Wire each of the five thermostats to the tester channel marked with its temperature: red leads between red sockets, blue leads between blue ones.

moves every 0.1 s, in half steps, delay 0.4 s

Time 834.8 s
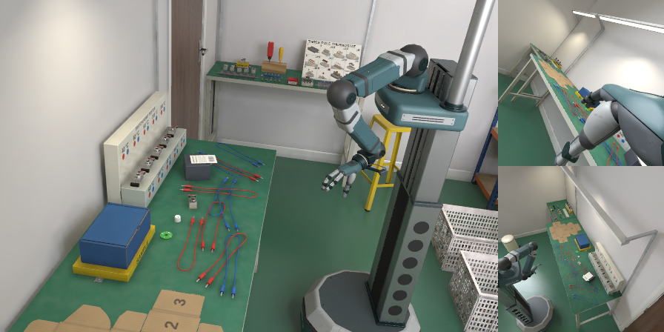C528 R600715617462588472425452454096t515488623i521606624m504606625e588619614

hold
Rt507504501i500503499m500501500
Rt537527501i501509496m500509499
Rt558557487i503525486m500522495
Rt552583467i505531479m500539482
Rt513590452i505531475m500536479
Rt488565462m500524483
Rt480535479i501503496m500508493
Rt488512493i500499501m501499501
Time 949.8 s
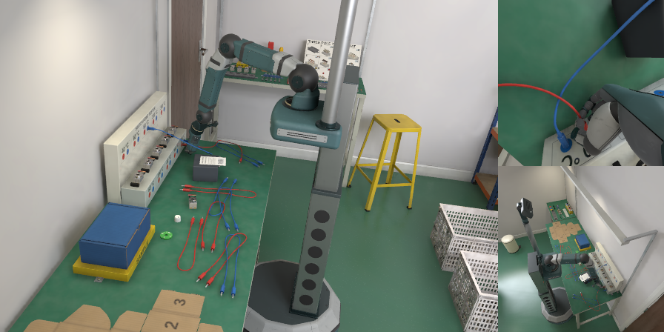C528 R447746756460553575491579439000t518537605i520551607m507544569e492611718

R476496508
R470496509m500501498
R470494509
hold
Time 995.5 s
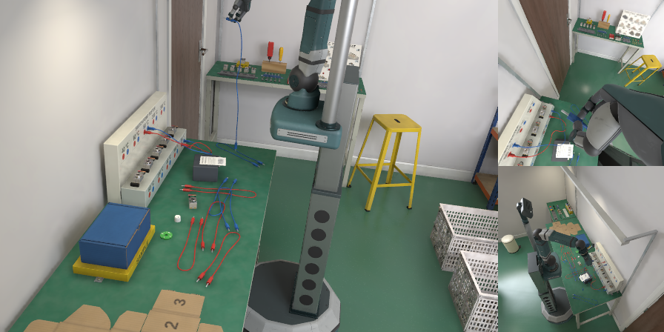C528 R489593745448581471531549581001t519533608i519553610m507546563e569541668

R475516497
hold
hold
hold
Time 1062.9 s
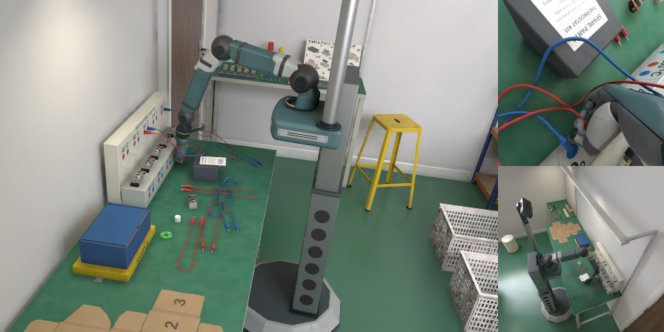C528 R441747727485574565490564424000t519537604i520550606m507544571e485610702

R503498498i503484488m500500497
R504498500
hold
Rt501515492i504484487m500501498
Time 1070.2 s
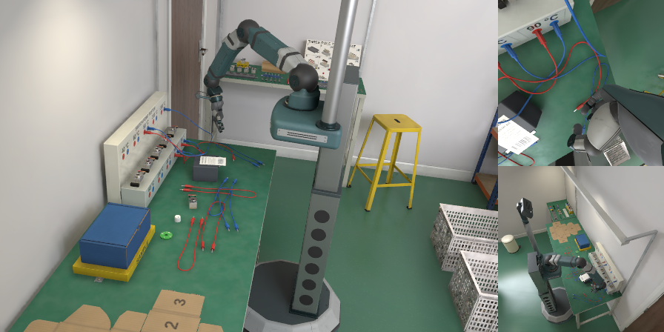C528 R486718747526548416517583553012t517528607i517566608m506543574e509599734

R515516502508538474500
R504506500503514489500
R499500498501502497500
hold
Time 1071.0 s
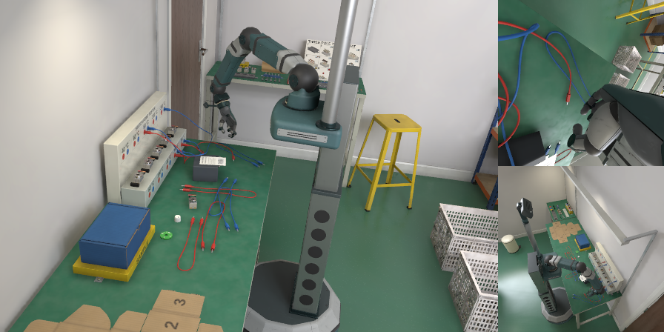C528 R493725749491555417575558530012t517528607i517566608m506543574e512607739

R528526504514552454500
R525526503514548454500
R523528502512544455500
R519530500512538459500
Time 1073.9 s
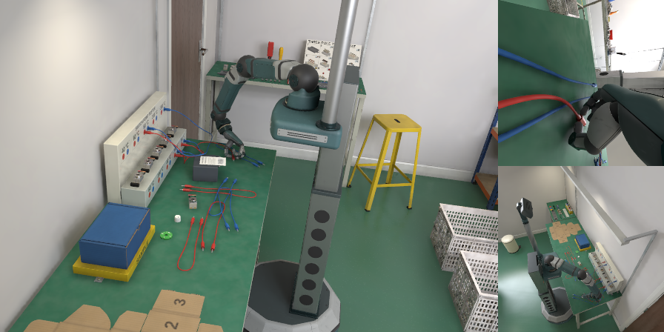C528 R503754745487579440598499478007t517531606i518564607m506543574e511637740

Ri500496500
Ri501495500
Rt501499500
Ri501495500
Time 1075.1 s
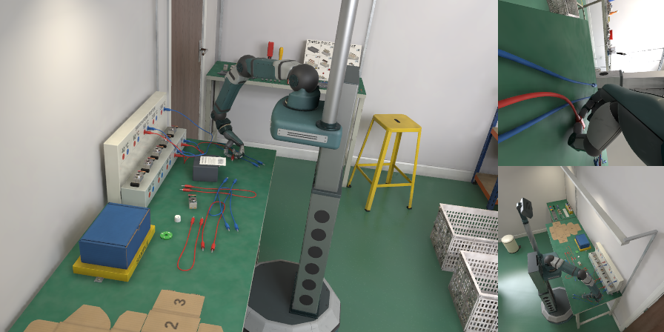C528 R503754744487579440598499478005t517530606i519556607m506543574e511637740

R500492500m500500497
R500482500i503484491m500500497
R501474502t501510495i502487493m500500497
R501470502t500505497i501491495m500500497
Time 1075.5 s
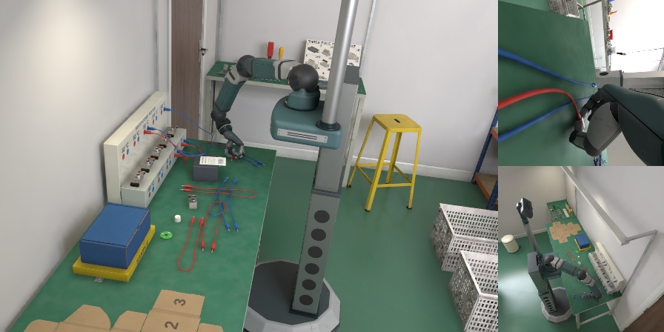C528 R503754745487579440598500478001t518533606i519556607m506543571e511637740

R500472500i501492495m500500497
R500482500m500500497
hold
Rm500501498
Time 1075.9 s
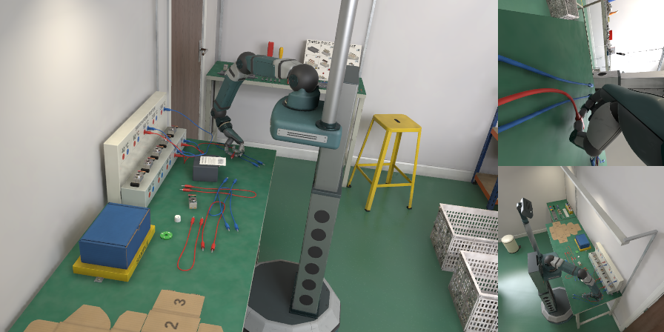C528 R503751745487579440598500478001t518534607i520556609m506543567e511634741

R500500500
R500496500t500506496i501490494
R500480500499498503500t501510494i502487491m500501500
R498464501499496506500t501511494i503486491
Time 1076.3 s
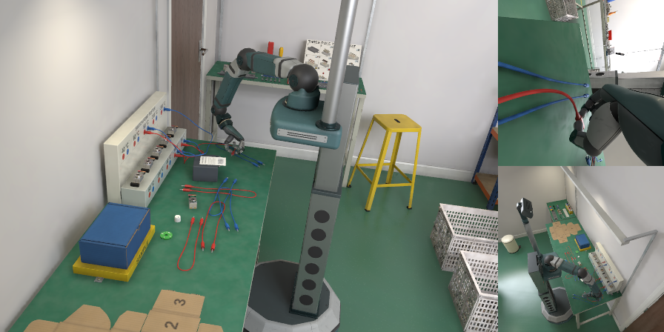C528 R503748745487579440598500478001t518534607i519556609m506543564e511630741

R495458503497490514500m500501500
R493460504493482523500t501512493i503485490
R487462506491474531500
R484462508489468535500t501515491i504483488
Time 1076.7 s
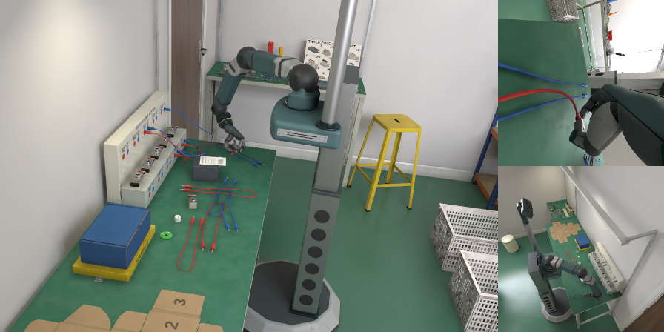C528 R503745745486578439598501479002t518534607i519556609m506545563e511628741

R482462509488464538500t501518489i504481485
R482462509489460540500m500500499
R480460510490454544500t501514492i504484489m500500498
R479458511489450547500t500511494i502486491
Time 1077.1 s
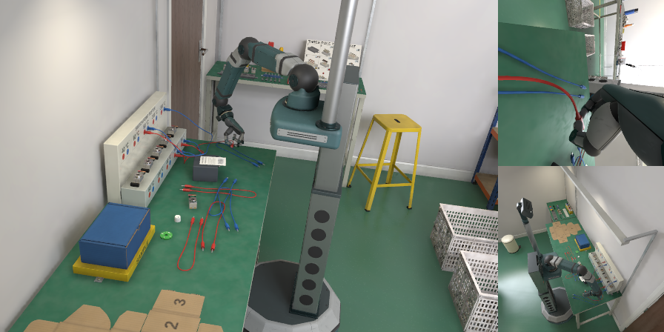C528 R500737745482573434598517492002t518533607i519556608m506545563e512618741

R476458510489444547500
R475460509491440546500m500500501
R470462509492438545500
R469464507493436542500
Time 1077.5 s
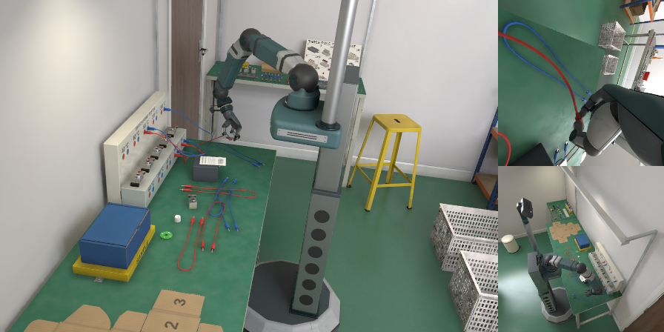C528 R497728747484561423587546518002t518533607i518556608m506545562e513609740

R468468508495434541500
R466470507495432538500
R465472505496430535500
R464474506498428534500
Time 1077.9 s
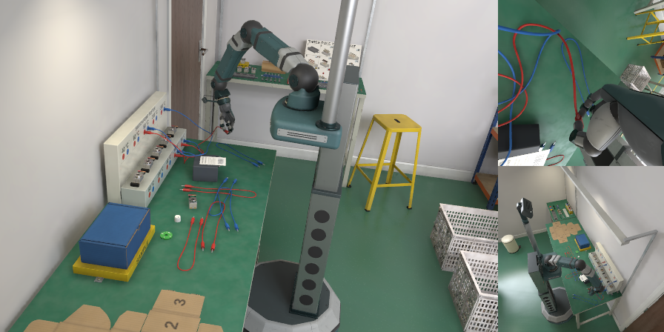C528 R491720748500554416554571545002t518534607i520556609m506545562e513600737

R463478504498428532500
R463480504499428529500t501512493i502485489
R462482503501428528500
R463484502502426527500i502485489
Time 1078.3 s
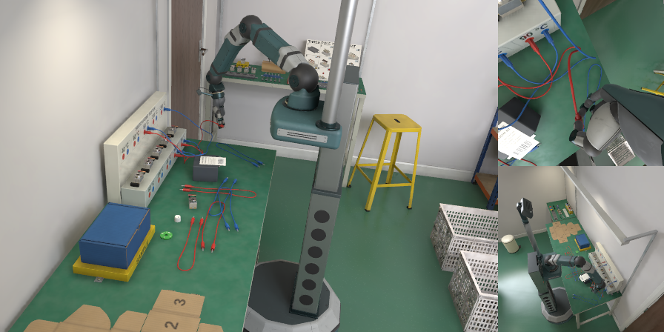C528 R485714749527554420508581558002t518534607i520556609m506545562e511594733

R464486499503426524500
R464488499504426521500
R462488500504426521500
R462490500505426520500
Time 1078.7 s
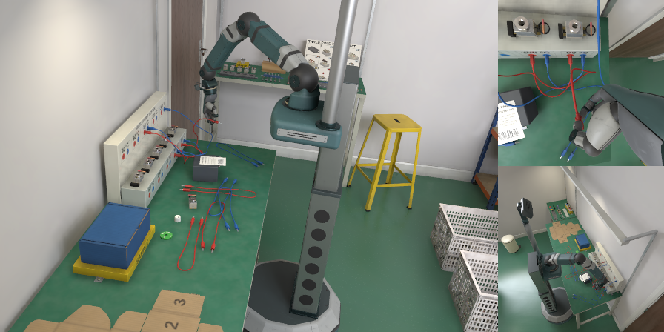C528 R478710751551562441462578550002t519533607i519556608m506545562e509590728

R463490497508424521500t500515491i504483487
R463490497510424520500t499513492i503485489
R465490496511424517500t500515491i504483487
R466490498512424516500t500518489i504481485
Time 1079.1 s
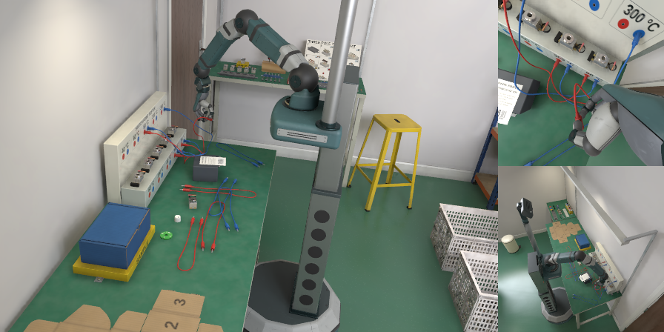C528 R471708752563573474431569522002t519533607i519556608m506545562e506587723

R466490498514426515500t501521487i505479483
R464492499516426514500t500518489i504481485
R464492499519424512500t500514491i504484487m500500499
R467492499518430510500t499511493i503486490
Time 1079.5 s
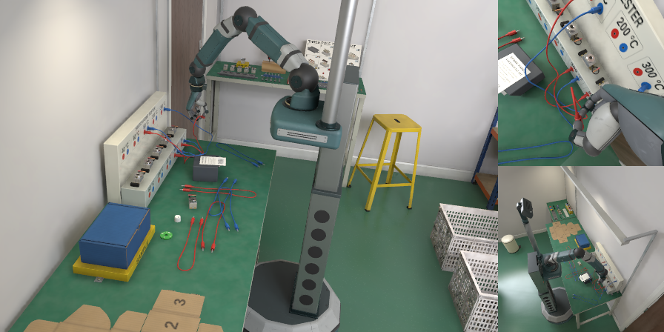C528 R463706753557581513420559486002t519533607i519556608m506545562e505584718

R478494499513456506500
R490498499507482503500
hold
R500500500500500500500
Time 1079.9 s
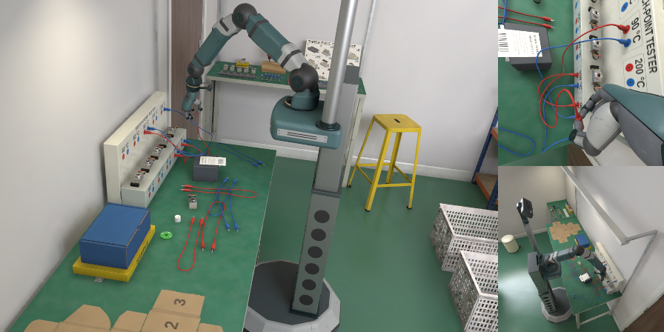C528 R455705754533581548432556452002t519533607i519556608m506545562e504580714

hold
hold
R486496500509472504500
R471494502520442506500
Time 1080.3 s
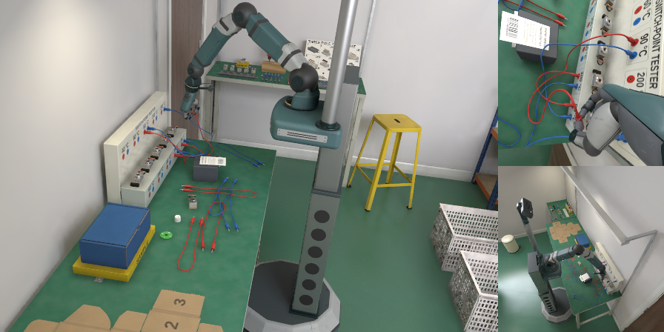C528 R452704754524580555438556446002t518533607i519556608m506545562e504579712

R462494503526430508500
R460494504528434506500
R458494505526440505500
R461498505525444503500
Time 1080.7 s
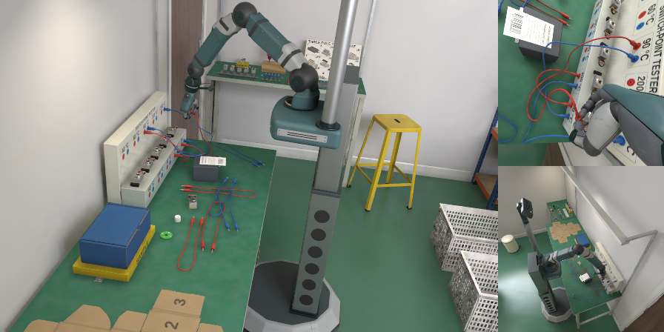C528 R451704755520579558441557443002t518533607i519556608m506545562e504579712

R461502505524450504500
R461508505523458502500
R458516507515470502500
R455522507510482501500
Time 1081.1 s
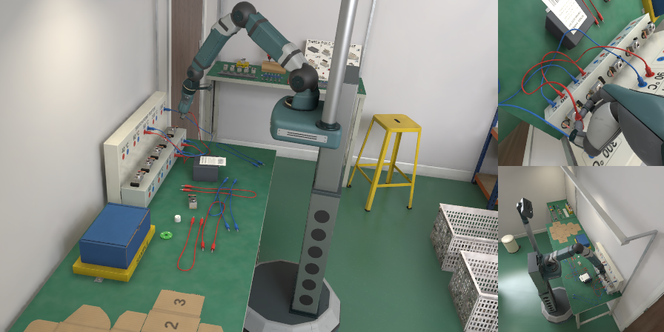C528 R440702756482565574471568433002t518533607i519556608m506545562e503578709

R457522506506490501500
R463520504
R478512502500498500500
hold
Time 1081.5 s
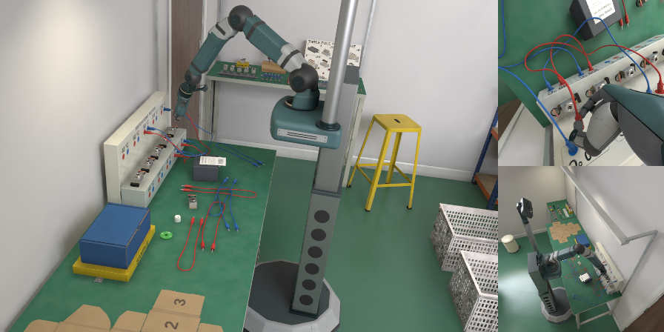C528 R431704757461554574487577437002t518533607i519556608m506545562e500582709

hold
hold
hold
R493500500506490501500
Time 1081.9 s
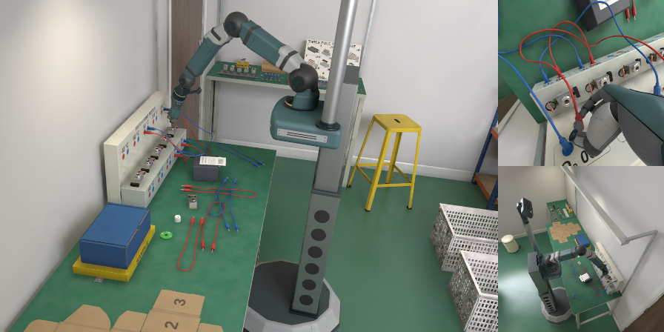C528 R425707758458553574489577438002t518533607i519556608m506545562e496588710

R487500498513480502500
R483500499511482503500
R479500501506490501500
R479500504503496501500
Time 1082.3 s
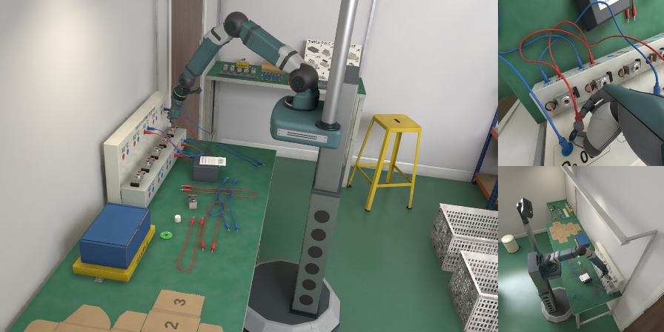C528 R425707758458553574489578438002t518533607i519556608m506545562e496588710

R480500503
R488500500500498500500
R493500500t499514492i504484487m500500501
Rt499516490i504481485
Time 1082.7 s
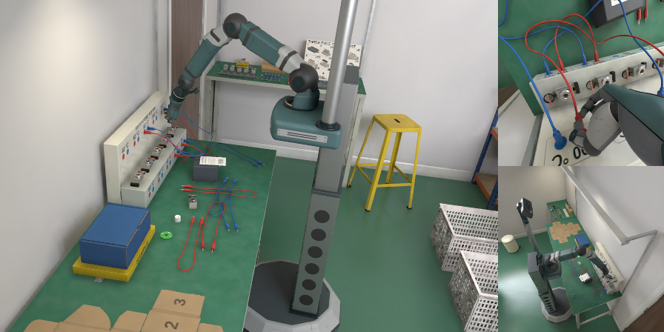C528 R421707758450548572495581442002t519533607i519556608m506545562e496589710

Rt500519488i505479483
Rt500522486i505477480
Rt501524484i506476478
Rt501523486i506477479
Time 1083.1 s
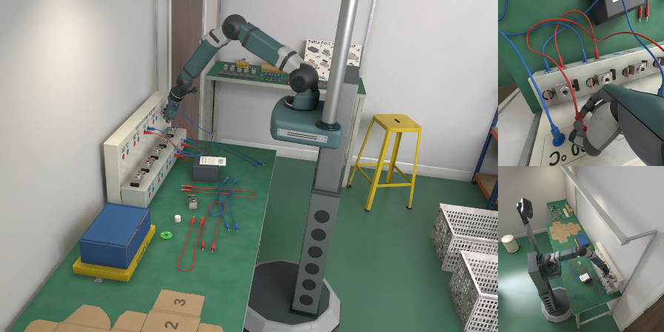C528 R419707758449548572496582442002t519533607i519556608m506545562e495591710

Rt500511494i502488492
Rt500499500i500501500
Rt500497500i500503500
Rt500495501i499505500
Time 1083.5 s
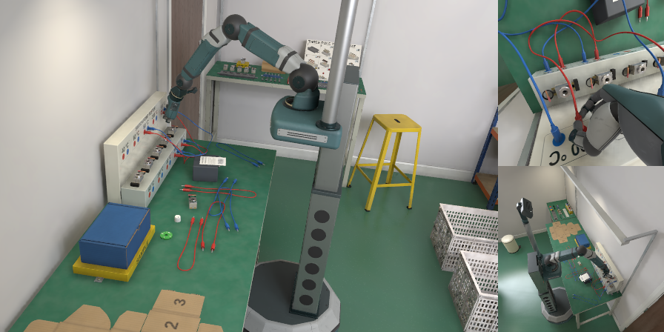C528 R419707758449548572495582442002t519533607i519556608m506545562e495591709

Rt499494500i499508499m500499504
Rt499497499m500499506
Rt499501499i499503500m500500507
Rm500500506
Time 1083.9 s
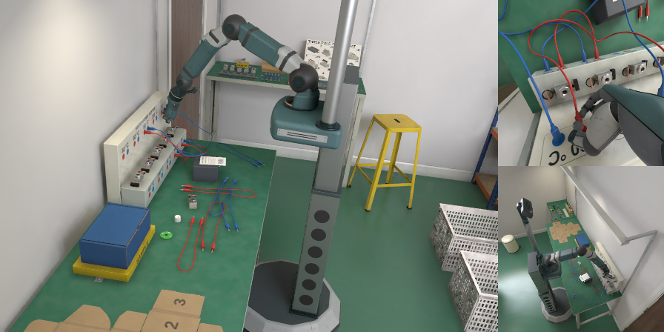C528 R419707758449548572495582442005t519532607i519557608m506545562e495591709

R511500503502500503500t499503500m500500505
R526502505504502507500m500500502
R528504504m500500502
R515502502502502503500m500500502
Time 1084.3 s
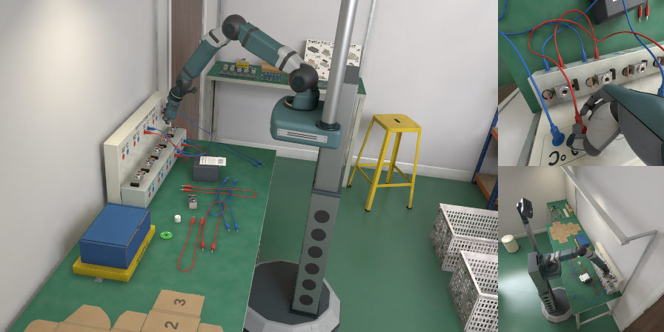C528 R418707758449548572496582442011t518528607i518564608m506544569e495591709

hold
R498500501500500500500
Rm500500501
Rt500502500i500497500
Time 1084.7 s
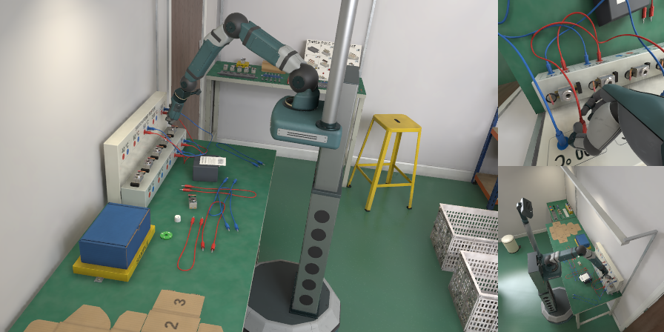C528 R423707759448545573492582444008t518531607i518564608m506544572e496589710

Rt500504500i501494500
Rt500504500
Rt500503500i501494500
Rt500502500i500494500
Rt500502500i500494500
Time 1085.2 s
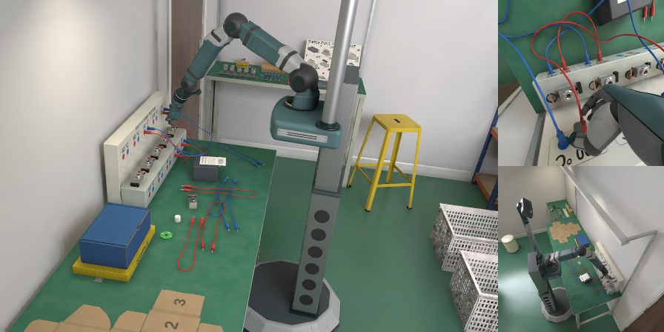C528 R422707759448545573492583444008t517531607i518563608m506544574e496589710

Rt500497499i500497499
Rt500503497i501495496m500500499
Rt501509494i502490493m500500497
Rt501509497i502492496
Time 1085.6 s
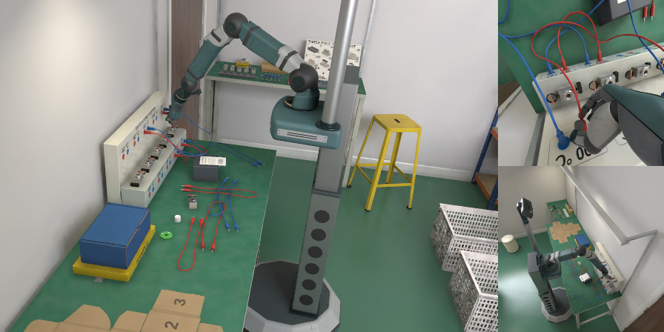C528 R422707759448545573492583444000t518535607i519556609m506544574e496589710

Rm500500497
Rt501506498m500500497
Rt501507497i499493496m500500497
Rm500500497
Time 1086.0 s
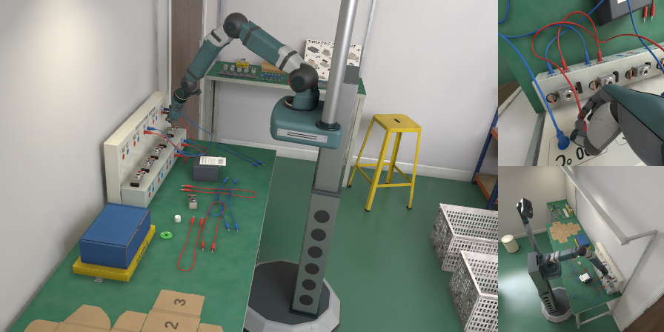C528 R422707759448545573492583444000t518536605i520552607m506544573e496589710

Rm500500497
Rm500500497
R494498501m500500497
R483498503m500500497
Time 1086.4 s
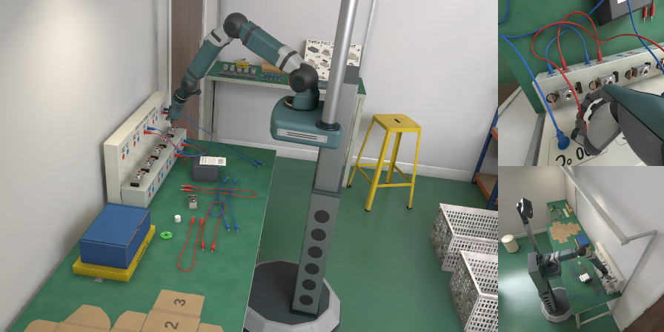C528 R422707759448545573492583444000t518537605i522551607m506544569e496589710

R475498506500498500500t501507497
R469498507t501509497i500491495m500501498
R471498506t500509496i500489493
Rt500510496i501488492
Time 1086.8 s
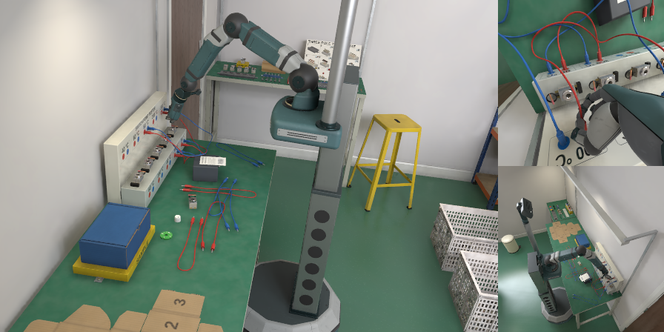C528 R422707759448545573492582444000t518538605i521551607m506544565e496589710

Rt501512494i503487491
R479492501t501514494i503486490
R483494499t501514493
R487494498
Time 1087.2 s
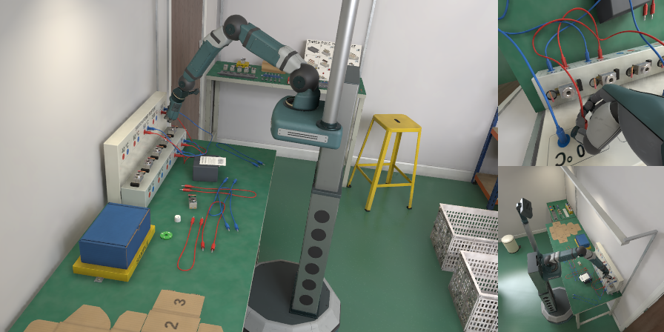C528 R420708760448546573493582443000t519539603i520550607m506545563e495591710

R493494497i503486490
R498496497
R500496496
Rt501516492i503486489
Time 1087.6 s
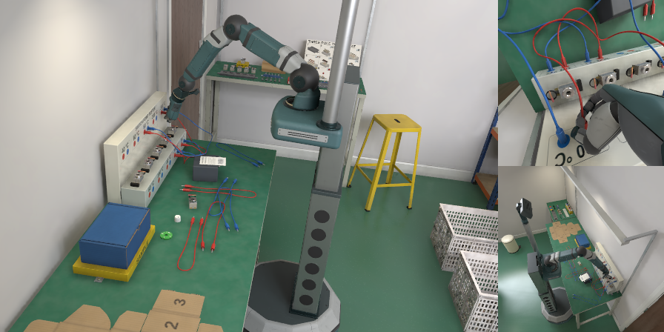C528 R420708760448545572493582444000t519539603i520550606m506545563e495591710

R499496498
hold
Ri503485488
Rt501512494i502490491m500500501
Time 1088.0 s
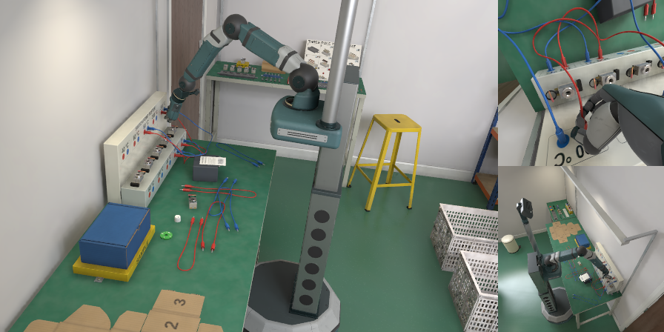C528 R420708760448545573493582444000t519539604i520549607m506545563e495590710

Rt500502499i500502497m500498504
Rt499491503i498514500m500500508
Rt499489502i498517500m500499510
Rt498487502i497516500
R502500503i499508501
R504502507t499497500i499502500
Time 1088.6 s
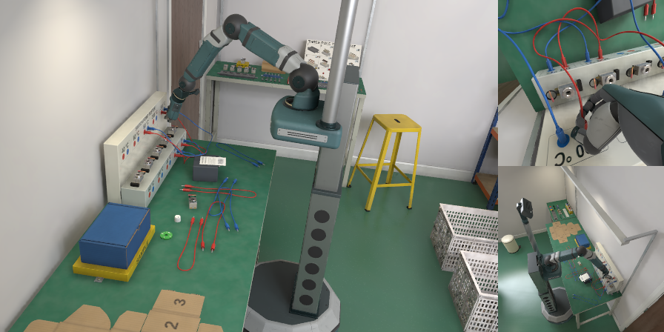C528 R420708760448545573493583444000t519539604i520550607m506544564e495590710

Rt500501500i500499500m500500501
R504500500
R506500499i500499500
R507500500
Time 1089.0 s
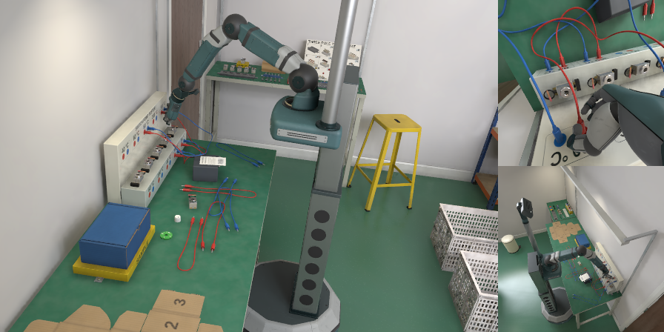C528 R420707759448545573493583444015t517526606i517568607m506543574e495590710

R503500501
R499498498
hold
hold
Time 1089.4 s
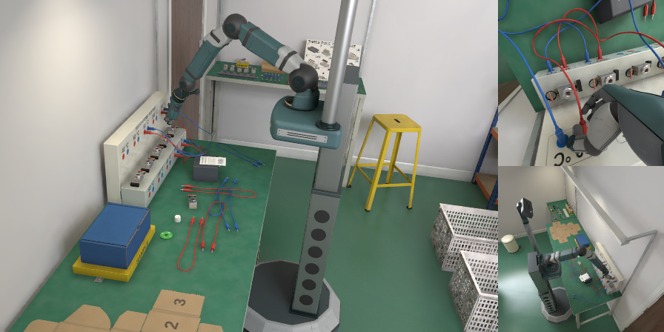C528 R421707760448545573493583444014t517527606i517567608m506543574e496590710

R505494492
R511486479500498500500
R519470474
R523456481
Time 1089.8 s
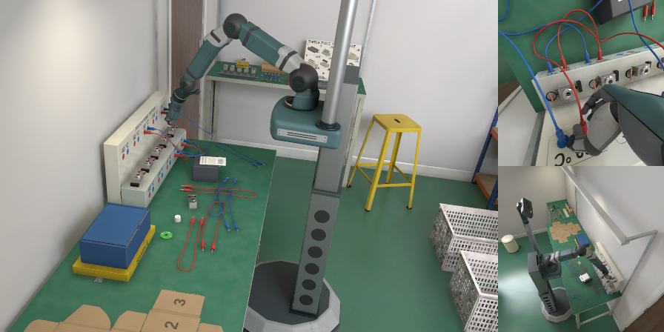C528 R421707759448545573493583444013t517527606i517567608m506543574e496590710

R529440482498502501500
R536432478497506502500
R544450449494508506500
R548486414489510509500
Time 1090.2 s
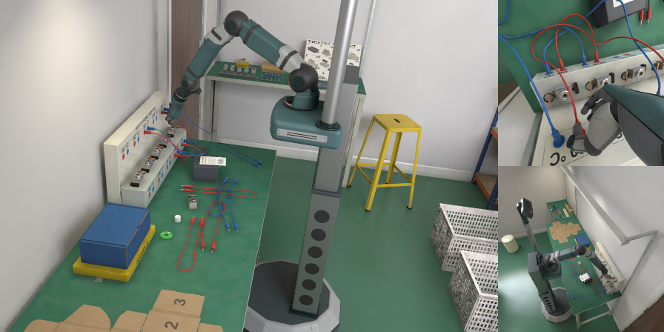C528 R423705756447545572493583444013t517527606i517567608m506543574e497586708

R549514390486512511500
R549528382481514512500
R550532380480514513500
R547532379478516514500
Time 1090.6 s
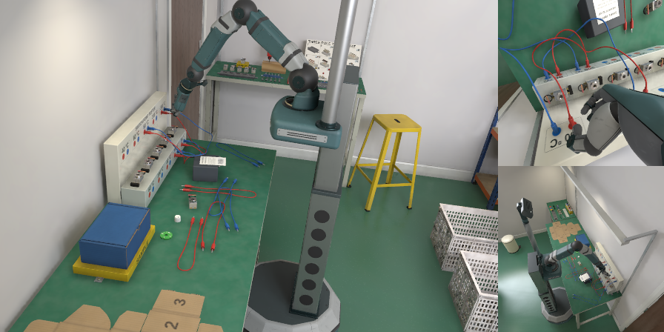C528 R430693750449545573489581443013t517527606i517567608m506543574e504573704

R546532377475516513500
R546534377474516511500
R546538377471514511500
R546540377471514511500
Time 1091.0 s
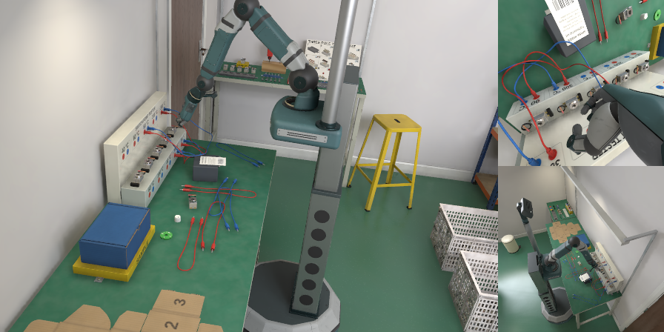C528 R440696730451549573479574436013t517527606i517567608m506543574e505568695

R545542378469514510500
R546546380468514508500
R545548383466512507500
R545552383466510507500
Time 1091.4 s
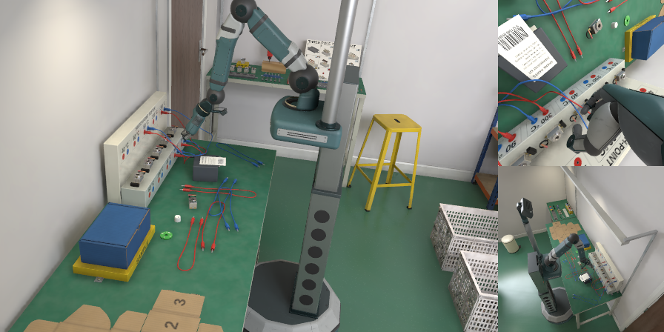C528 R451704703455558568463557427013t517527606i517567608m506543574e501569685

R545556383467508504500
R546558384468504501500
R544560385468502498500
R544560385468502498500
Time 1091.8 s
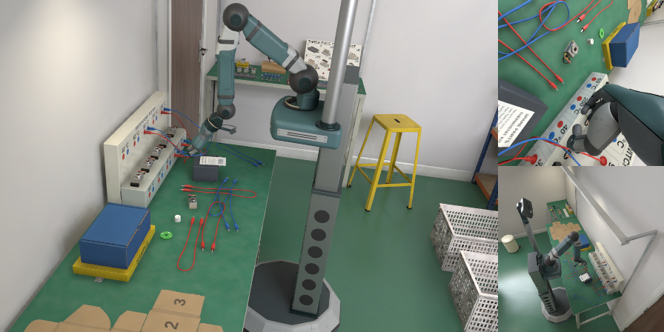C528 R460714679457569558452538420013t517527606i517567608m506543574e495576672

R545562387470498497500
R544562388474496495500
R541558395477492493500
R538552406481492495500
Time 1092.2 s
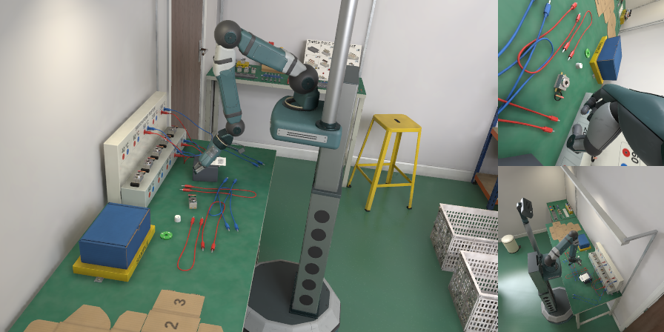C528 R469726656458580543448518416013t517527606i517567608m506543574e489589656

R533544421488488496500
R528536435493486497500
R519522458497488499500
R511510479
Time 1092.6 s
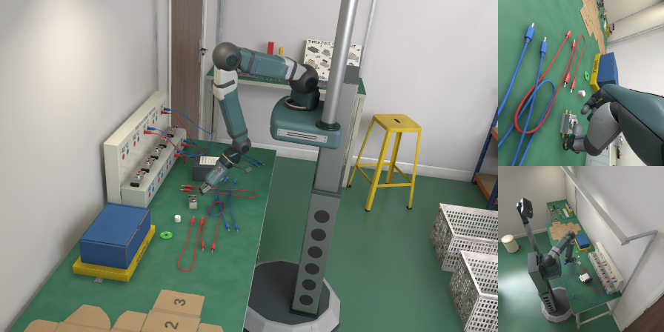C528 R478738634461588527450504413013t517527606i517567608m506543574e490603637

hold
hold
R506522499500498500500
R512544497
